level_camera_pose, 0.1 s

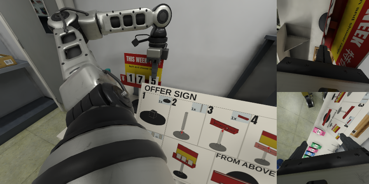R 339 80 43, 0 100 0, -33 0 94, 110. L 72 192 400, 1 100 0, 37 -1 93, 2. Base. Head 71 36. Camera 434, 0 58 81, 100 0 0
R585520261500600500467500594110 L518548350501600500537499593002 B500500500 E500500

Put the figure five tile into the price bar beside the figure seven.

L518548350501600500537499593000
